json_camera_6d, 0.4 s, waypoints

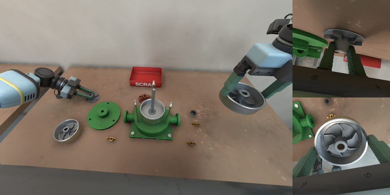R 273 -14 292, 0 64 77, 100 5 -4, 102. L -314 -15 603, 80 38 47, -2 -76 64, 25. Base. Camera 482, 0 -64 -77
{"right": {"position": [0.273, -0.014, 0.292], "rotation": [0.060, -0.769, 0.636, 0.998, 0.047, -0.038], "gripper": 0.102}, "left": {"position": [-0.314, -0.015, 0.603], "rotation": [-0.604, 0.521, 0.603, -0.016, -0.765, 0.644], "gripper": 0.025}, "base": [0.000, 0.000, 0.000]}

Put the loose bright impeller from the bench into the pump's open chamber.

{"right": {"position": [0.272, -0.015, 0.290], "rotation": [0.061, -0.770, 0.636, 0.998, 0.047, -0.039], "gripper": 0.085}, "left": {"position": [-0.314, -0.018, 0.599], "rotation": [-0.605, 0.520, 0.603, -0.017, -0.766, 0.643], "gripper": 0.010}, "base": [0.000, 0.000, 0.000]}
